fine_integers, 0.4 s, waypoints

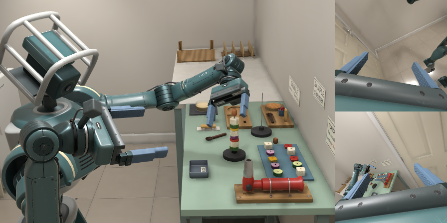R 361 -385 1407, 85 49 -17, 42 -84 -34, 110. L 540 38 1247, -16 -83 -53, -78 44 -44, 110. Base. Camera 455 -1131 1754, -7 92 -38, 100 5 -6
36051,-38453,140671,-20509,-1747,-15644,11000,54043,3812,124663,9423,-21544,10673,11000,0,0,0

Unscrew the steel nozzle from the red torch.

36064,-38446,140642,-20511,-1751,-15637,11000,58119,6252,114791,6256,-27450,7784,11000,-7,26,1
